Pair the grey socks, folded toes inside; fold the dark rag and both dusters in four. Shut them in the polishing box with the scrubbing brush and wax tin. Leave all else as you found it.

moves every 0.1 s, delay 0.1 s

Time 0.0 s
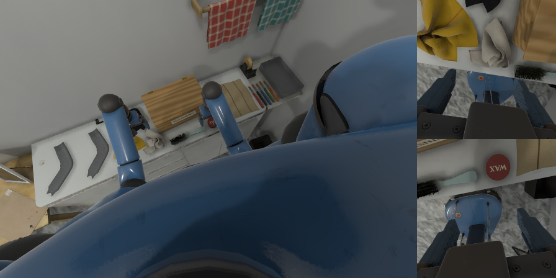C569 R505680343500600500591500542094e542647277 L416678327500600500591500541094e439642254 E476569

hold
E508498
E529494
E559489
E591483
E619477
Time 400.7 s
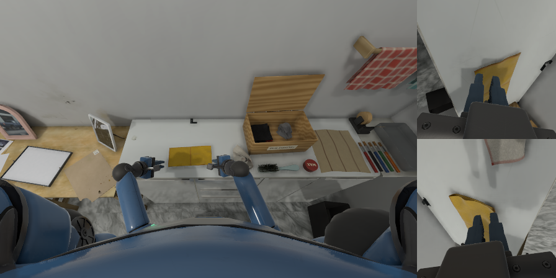C558 R510694334461579548511556418013e561650231 L441694332539578549509444583013e454650232 E500558

R500493503498490491500 L497493503499508508500
R500491505497488489500 L496491505498509509500
R501492506497487488500 L495491507498509509500
R501492507497487488500 L495491507498509509500
R501492507497488489500 L495490506498509509500
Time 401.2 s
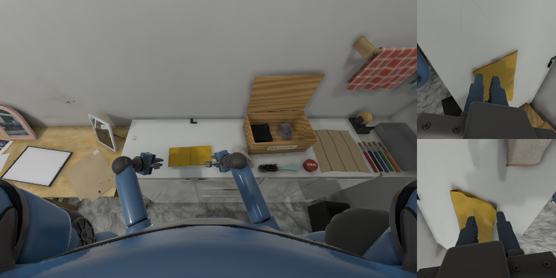C558 R511691336467586539533550420034e558651239 L440691334534584542526448581013e452650237 E500558

R501493507497488489500 L495489505498509509500
R501495507497487489500 L496490505498509509500
R500497507498486490500 L496491504498509509500
R500500506498486491500 L496492502499508508500
R499500505498485493500 L496492501500508507500
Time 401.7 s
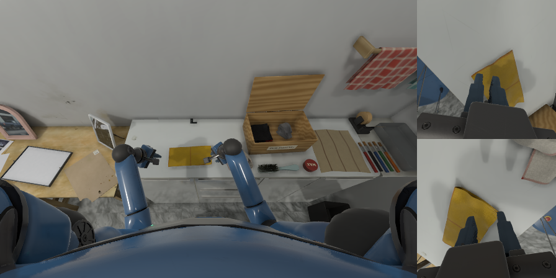C558 R511688340477593528561536429034e553650251 L437685337526590534548458577013e448651244 E500558

R498501505497484495500 L496493500501508506500
R498501506497484496500 L497493501501508506500
R497502506498484495500 L497493501501508506500
R496503506498484495500 L497493502501508506500
R495503506497484495500 L497494501501508506500
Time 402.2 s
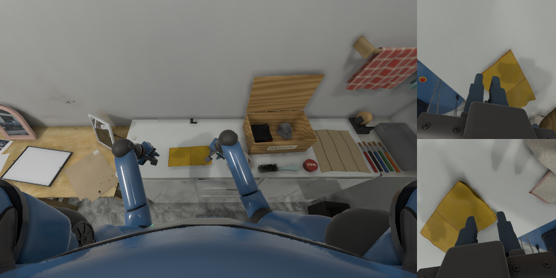C558 R510689343481597517583525450034e550649261 L435681338519593532564464567013e447651247 E500558

R495504506497484495500 L497494501501508506500
R495504507498484495500 L496493500501508506500
R495505507498484496500 L497493500501508506500
R495506507497484496500 L497494501501508507500
R494506507497484495500 L497494501501508507500
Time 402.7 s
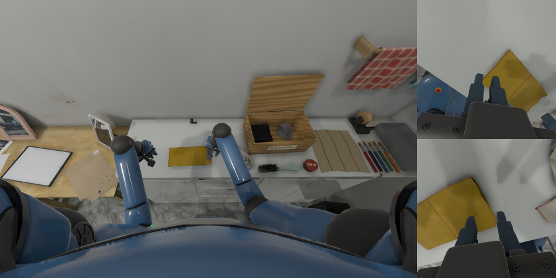C558 R507691347486599507596515477034e546646270 L433678338513594531578471556013e447651248 E500558

R494506508498484495500 L497493500501507506500
R495506506498487497500 L498494500501506504500
R497504504499492498500 L498497500501504503500
R499501502500496499500 L499499500500502502500
R500500500
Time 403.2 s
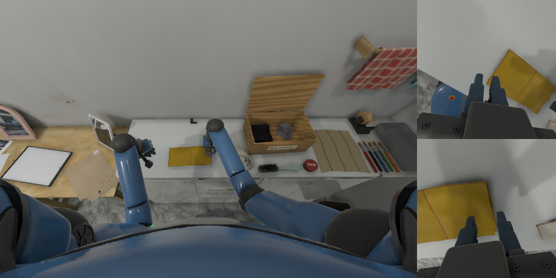C558 R505694350492600500600508502034e541643277 L432675338508595531586478545013e447651249 E500558

hold
hold
R500503500
R500506501
R500510502500501499500
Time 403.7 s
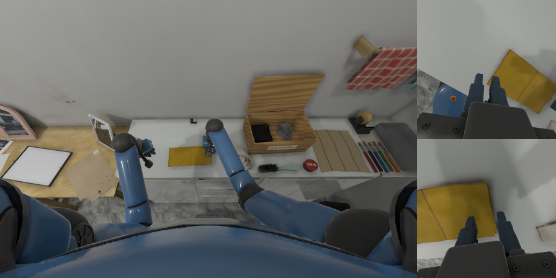C558 R504696351493600500600507503034e541643278 L432675338507595531587479545013e447651249 E500558

R500513503
R500514503
R500513502
R500510502500501500500
R500506501
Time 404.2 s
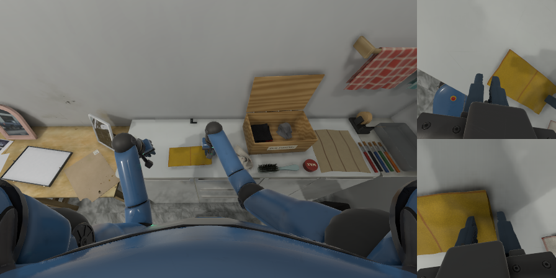C558 R504703352494600500600506502034e541642279 L432675338507595531587479545013e447651249 E500558

R500503501
hold
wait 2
R500501499
R500502499
R500503499
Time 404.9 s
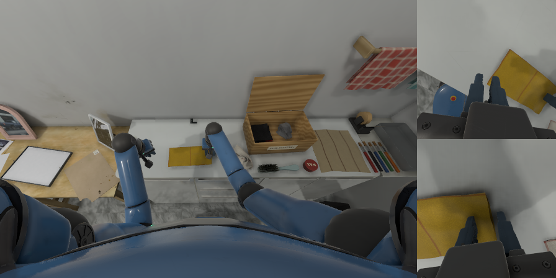C558 R504704352494600500600506501034e540642279 L432675338507595531587479545013e447651249 E500558

R500504500
R500504500499499501500
R500500500500500500500
hold
R500500500500500500500
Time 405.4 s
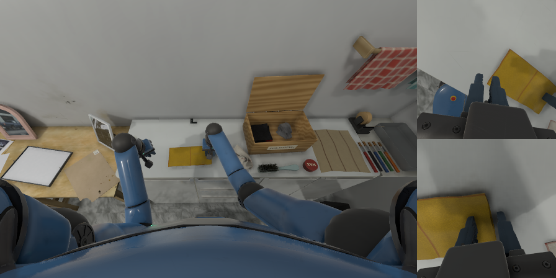C558 R504705352493600500600507502034e540642280 L432675339507595531587479545013e447651249 E500558

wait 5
R500501500
hold
R500502500
hold
hold
R500502500500500501491
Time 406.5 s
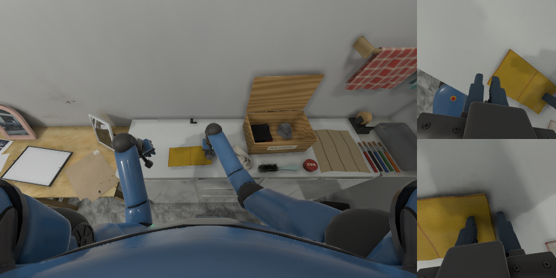C558 R504705352494600500600506501034e540642280 L432675339507595531587479545013e447651249 E500558

hold
hold
hold
R499501500500500500491
hold
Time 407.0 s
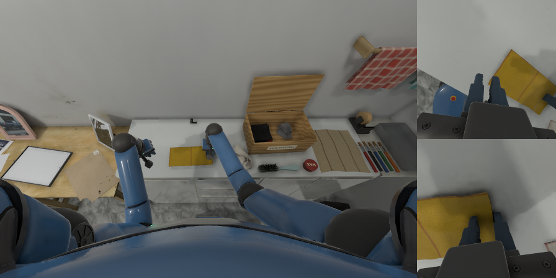C558 R504705352493600500600507501019e540642279 L432675338507595531587479545013e447651249 E500558

R499502500500500500492
hold
R500502499499500500496
R501502499
R501502500500500500497
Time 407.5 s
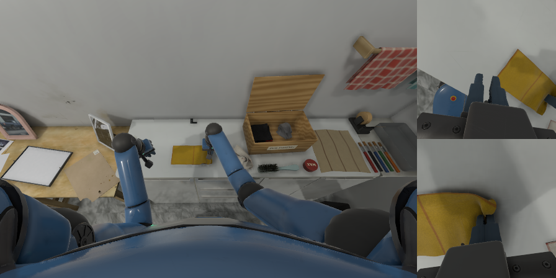C558 R504705353493600500600507501004e540642280 L432675338507595531587479545013e447651249 E500558

hold
hold
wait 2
R499498500
R499496499
R497492500
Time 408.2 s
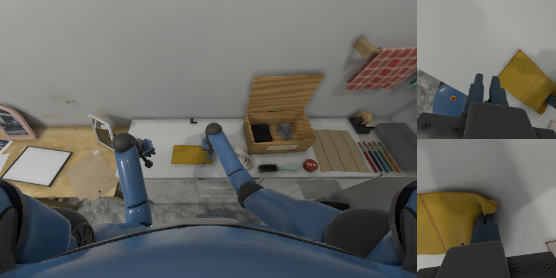C558 R504704352493600500600507502002e541642279 L432675338507595531587479545013e447651249 E500558

R496487500
R496485499
R496485499
R496485499
R495485500
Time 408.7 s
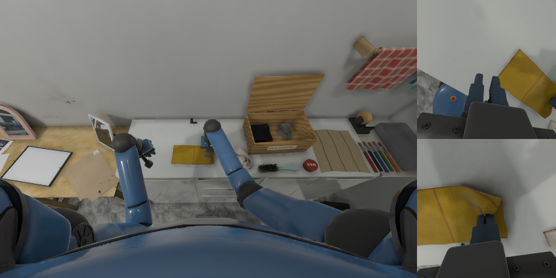C558 R502697352493600500600507502002e540642280 L432675338507595531587479545013e447651249 E500558

R496489500
R498493500
R499496500
hold
hold
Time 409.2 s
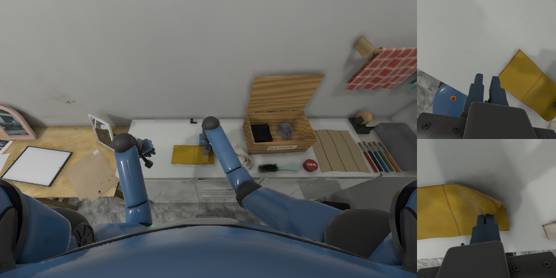C558 R501693352493600500600507501002e539641280 L432675338507595531587479545013e447651249 E500558

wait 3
R501503500
R502506500500500502500
R503510500500500503500
R503512500500501504500
R503514500500501505500
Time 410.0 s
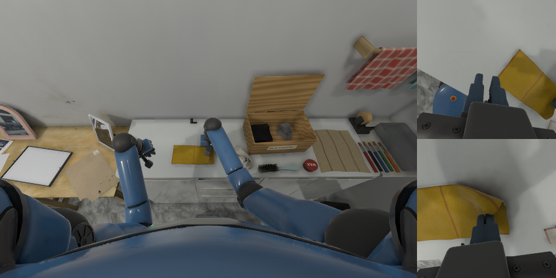C558 R502696352490599500599510501002e540642280 L432675338507595531587479545013e447651249 E500558

R504514501501500505500
R503511501501500504500
R502506500
R501503500500500501500
hold
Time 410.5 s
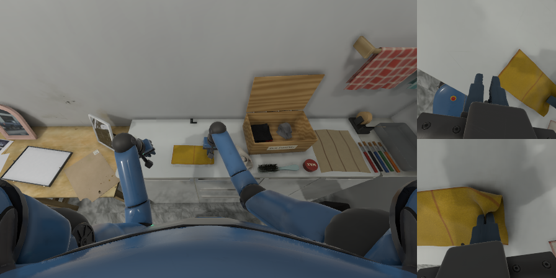C558 R503702352483599500599517501002e542643278 L432675338507595531587479545013e447651249 E500558

hold
hold
R502499499500500499532
R505499499500500498500
R506499499500500498500
R506498499500500497500
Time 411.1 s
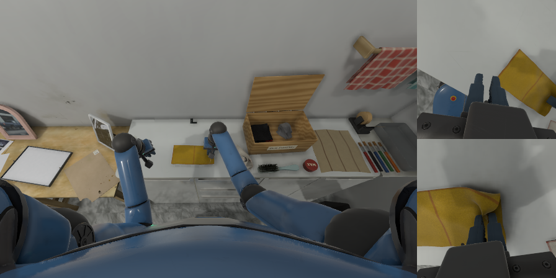C558 R504702352485599500599515501017e543643278 L432675338507595531587479545013e447651249 E500558

R506497500500500496500
R505497500500500496500
R504496500500500496500
R503495500499500496500
hold
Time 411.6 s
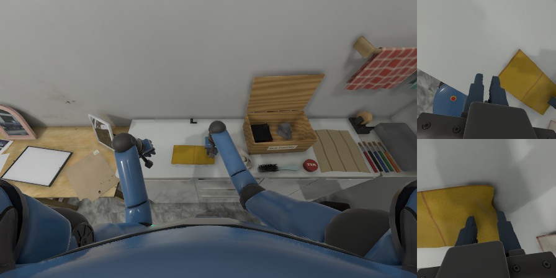C558 R507700352492600500600508501034e542643278 L432675338507595531587479545013e447651249 E500558

hold
hold
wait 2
R501502499501500500497
R501504499501500499497
R502506499
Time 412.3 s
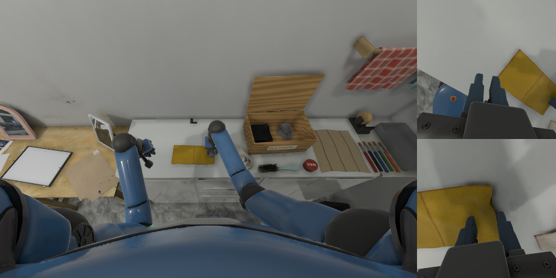C558 R508701352493600500600507501034e542643278 L432675338507595531587479545013e447651249 E500558

R502506500500501499500
R502506499
R501505500
R501503500
hold
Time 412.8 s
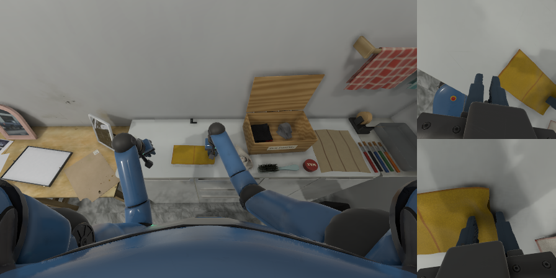C558 R508704352494600500600506500031e542643278 L432675338507595531587479545013e447651249 E500558

hold
R500501499
R500502499
R500503500500500499500
R500504500
R500504500
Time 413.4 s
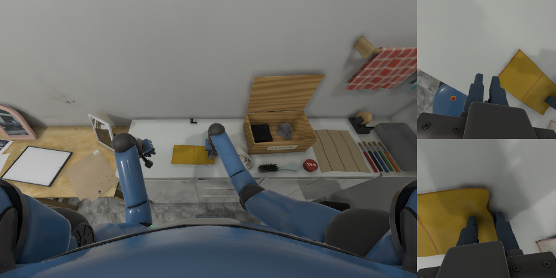C558 R508705352495600500600505500031e542643278 L432675338507595531587479545013e447651249 E500558

R500504500
hold
R500500500
hold
hold
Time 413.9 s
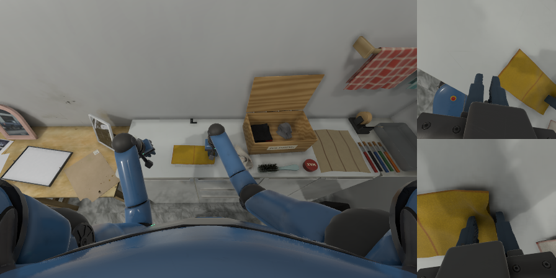C558 R508705352495600500600505500031e542643278 L432675338507595531587479545013e447651249 E500558

hold
hold
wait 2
R500502500
R500504499
R500505499
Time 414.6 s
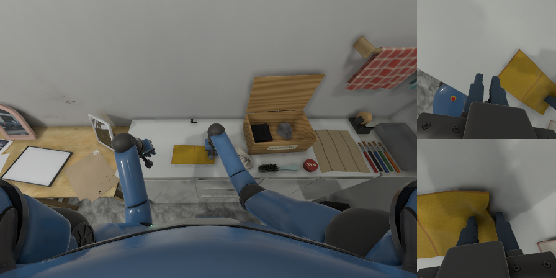C558 R508705352495600500600505500031e542643278 L432675338507595531587479545013e447651249 E500558

R500506499
hold
hold
R500506499499500500469
hold
hold
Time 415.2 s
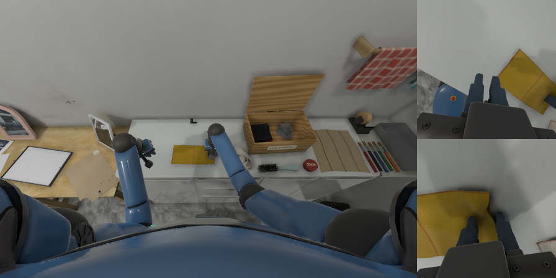C558 R508705353495600500600505500031e542643279 L432675339507595531587479545013e447651250 E500558

hold
hold
hold
hold
hold
R501502500500500500500
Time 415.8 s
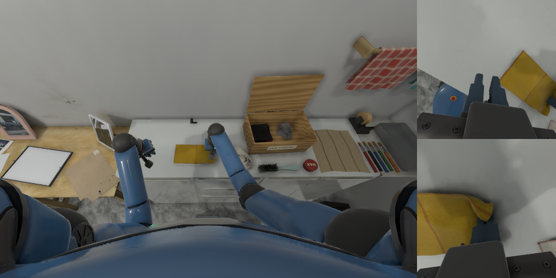C558 R508705353495600500600505500002e542643279 L432675339507595531587479545013e447651250 E500558

R501502499
R500500499500500501500
R499496499499500502500
R499492500499500503500
R498491500
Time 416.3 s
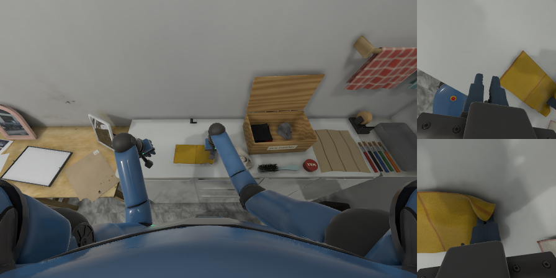C558 R507704352492600500600508500002e542643278 L432675338507595531587479545013e447651249 E500558

R498493500500500501500
R499495500500500501500
hold
R500500500500500501500
hold
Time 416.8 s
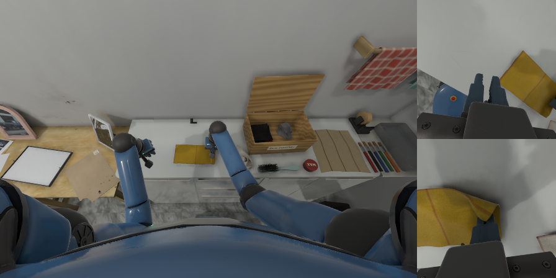C558 R507701352490600500600510500002e543643278 L432675338507595531587479545013e447651249 E500558

hold
R500500499500500500512
hold
hold
R500499500
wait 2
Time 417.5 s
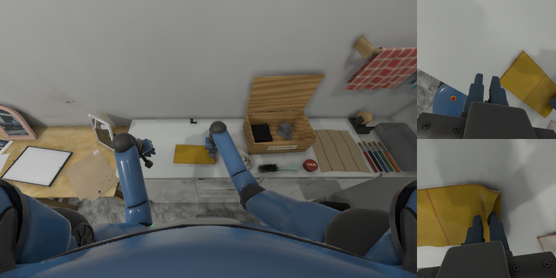C558 R507701352490599500599510500014e543643278 L432675338507595531587479545013e447651249 E500558

R500500500
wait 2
R501500500
R503500500
R505500500
R506500500
R507500500501500500500
R507499500
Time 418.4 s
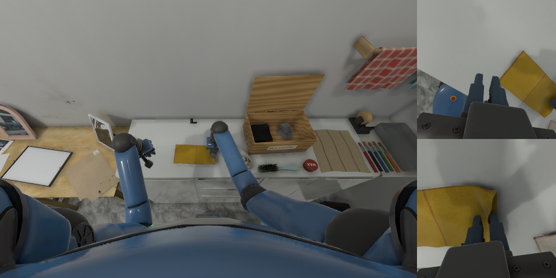C558 R509701352490599500599510500014e543643278 L432675338507595531587479545013e447651249 E500558

R507497500500500499500
R507496500
R505493501500500498500
R503491500500500498500
R501488500500500498500
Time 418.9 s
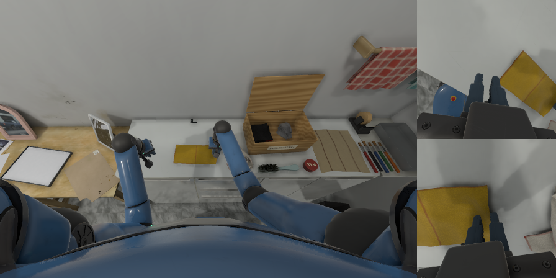C558 R512700352491600500600509500014e544644277 L432675338507595531587479545013e447651249 E500558

R500488500500500498500
R498489500500500498500
R498493500
R500496500
hold
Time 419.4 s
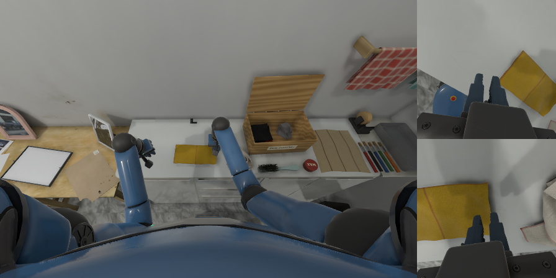C558 R512694352495600500600505500014e543643278 L432675338507595531587479545013e447651249 E500558

hold
hold
R495499500500500499540
R490499500500500499540
R484498500500500499540
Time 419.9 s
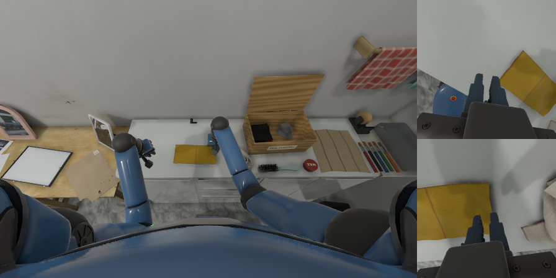C558 R511693352495600500600505500014e543643278 L432675338507595531587479545013e447651249 E500558

R479498500500500498540
R477498500500500497540
R477498500500500498540
R477499500500500498540
R477501500500500499534
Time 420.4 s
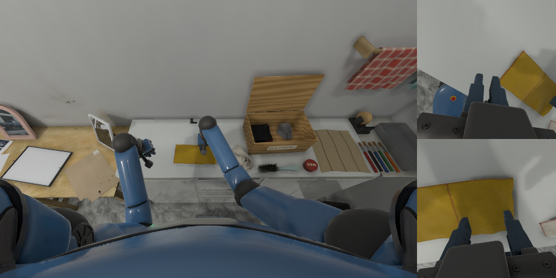C558 R500693352499600500600501500054e537640281 L432675338507595531587479545013e447651249 E500558

R477503500
R478507500500500500500
R478510500
R481511500
R485509500
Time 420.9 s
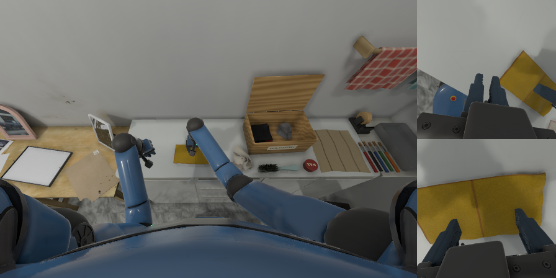C558 R487696352501600500600499500088e531637285 L432675338507595531587479545013e447651249 E500558

R490507500
hold
hold
R500500499
hold
hold
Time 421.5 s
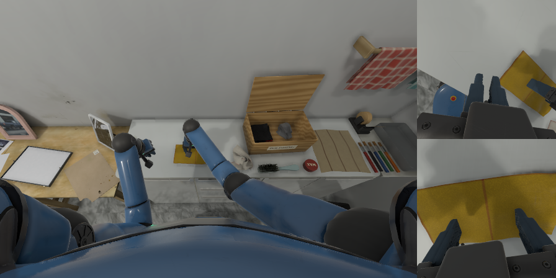C558 R483699352500600500600500500088e528635286 L432675338507595531587479545013e447651249 E500558

hold
R500502500
R501505500
R501507500
R500508500
R500507500
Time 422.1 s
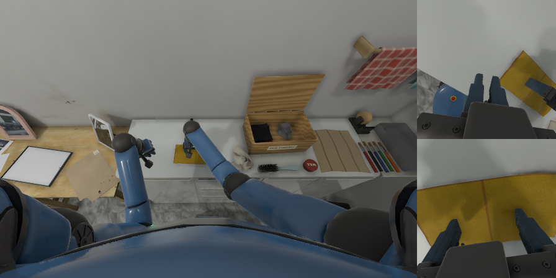C558 R484702352500600500600500500088e528635286 L432675338507595531587479545013e447651249 E500558

R500505500
hold
R500500500
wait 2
R500501500
R500502500
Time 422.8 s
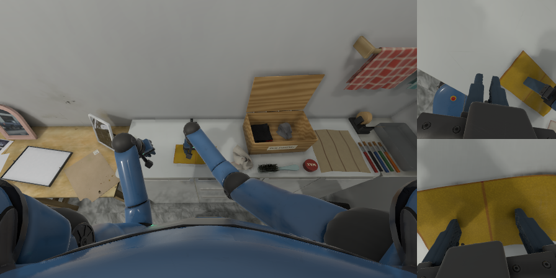C558 R484703352500600500600500500088e528635286 L432675338507595531587479545013e447651249 E500558

R500503500
R500503500
R500503500500499500500
R500503500
R500503500
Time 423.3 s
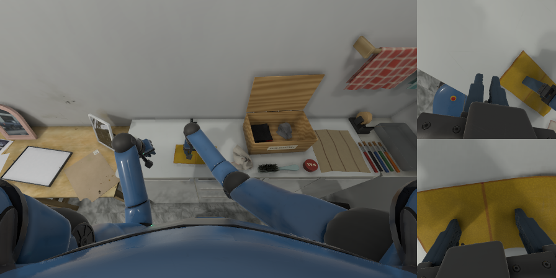C558 R484705353500600500600500501088e527634287 L432675338507595531587479545013e447651249 E500558

R500504499
R500505499
R500500500
hold
hold
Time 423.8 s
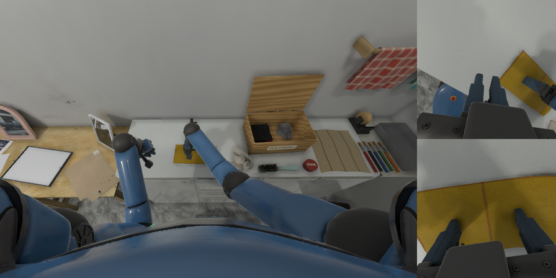C558 R483705353500600500600500501088e527634287 L432675338507595531587479545013e447651249 E500558

hold
hold
hold
R500500499500499500500
R500501499500496500500
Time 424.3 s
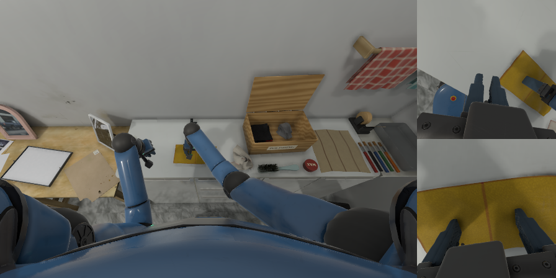C558 R483705353500600500600500501088e527634287 L432675338507595531587479545013e447651249 E500558

R500501500500491500500
R501501500500487500500
R501501500499485500500
R500501499499484500500
R500501499500484500500
